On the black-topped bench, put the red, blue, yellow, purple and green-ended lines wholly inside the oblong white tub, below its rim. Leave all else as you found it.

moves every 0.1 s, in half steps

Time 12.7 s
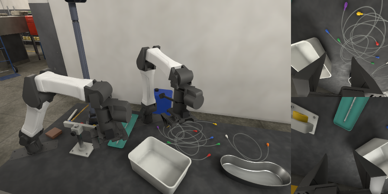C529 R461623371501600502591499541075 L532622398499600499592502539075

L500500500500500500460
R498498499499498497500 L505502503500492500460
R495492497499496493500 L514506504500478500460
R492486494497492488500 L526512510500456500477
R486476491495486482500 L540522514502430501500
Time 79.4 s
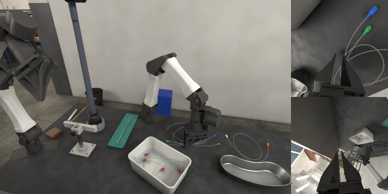C529 R423561347558568455505552585012 L549649389502600499491501600021

L492516494498498504512
hold
hold
L491514496500498504500
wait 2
L491514496500498504508
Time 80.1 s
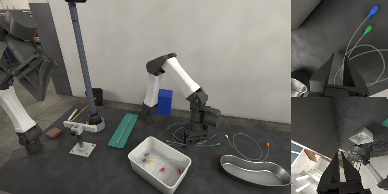C529 R423561347558568455505552585012 L549649389502600498491502600033

hold
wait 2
L491516496
L491522496
L491526496
L490530498
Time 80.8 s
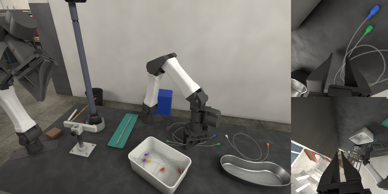C529 R423561347558568455505552585012 L549650389502600498491502600041

L490530498
hold
hold
L492524498
L492524498500498504460
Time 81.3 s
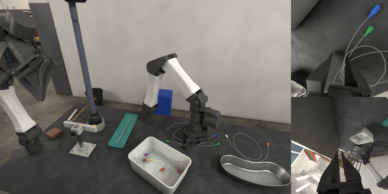C529 R423561347558568455505552585012 L548651389502600498491502600041

hold
L492524498
hold
hold
hold
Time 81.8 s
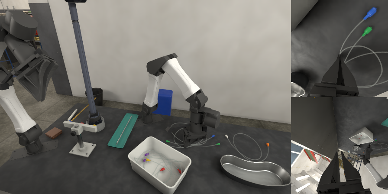C529 R423561347558568455505552585012 L548651389501600499490501600002

hold
hold
hold
hold
hold
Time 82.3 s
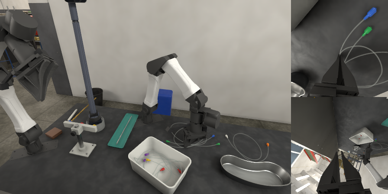C529 R423561347558568455505552585012 L548651389501600499490501600002

hold
hold
hold
hold
hold
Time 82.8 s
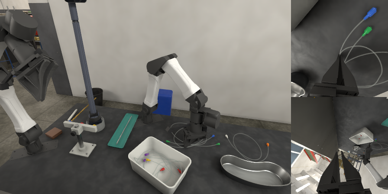C529 R423561347558568455505552585012 L548651389501600499490501600002

hold
hold
hold
hold
hold
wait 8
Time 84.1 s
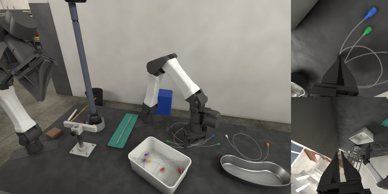C529 R423561347558568455505552585012 L548651389501600499490501600001

hold
hold
hold
hold
hold
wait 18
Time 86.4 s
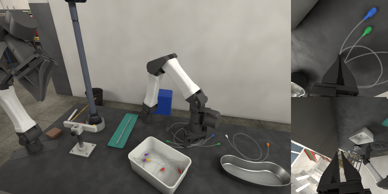C529 R423561347558568455505552585012 L548651389501600499490501600001

hold
hold
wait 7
L495522496498498504516
L494524495
L495530496
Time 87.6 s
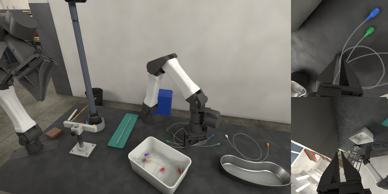C529 R423561347558568455505553585012 L548651388501600496490504599017

L493536506
L493538506
L493538506505500503500
hold
hold
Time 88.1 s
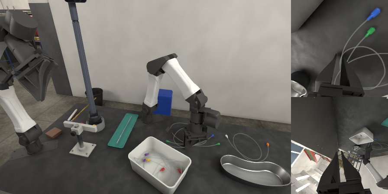C529 R423561347558568455505553585012 L548651388501600496490504599017

L493538506505500503483
hold
hold
hold
hold
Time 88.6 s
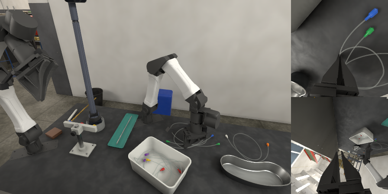C529 R423561347558568455505553585012 L548652388501600497490503599002

hold
hold
hold
L494528504505500503500
L496518505
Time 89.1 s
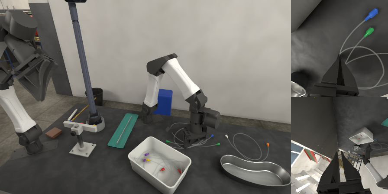C529 R423561347558568455505553585012 L548652388501600497490503599002

L496498509
L495474511
L499452513
L499434515506500501500
L503428512504500500500
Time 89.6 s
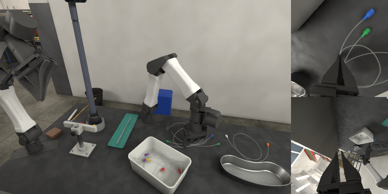C529 R423561347558568455505553585012 L547649389499600499490501599002

L505434509
L502450510
L501466512
hold
hold
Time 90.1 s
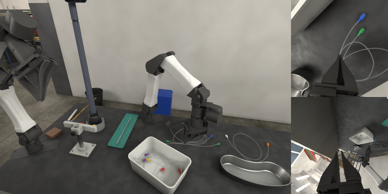C529 R423561347558568455505553585012 L547643390498600500490500599002

hold
hold
L509470504
L507460503498504495500
L507440503498506495500
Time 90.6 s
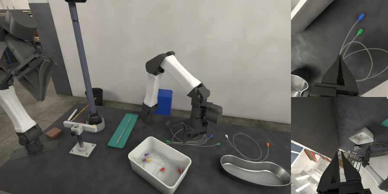C529 R423561347558568455505553585012 L547643390497600501490498599002

L507418503497510492500
L506390507497514492500
L499368513497520492500
L495348520491524487500
L490334526484526482500
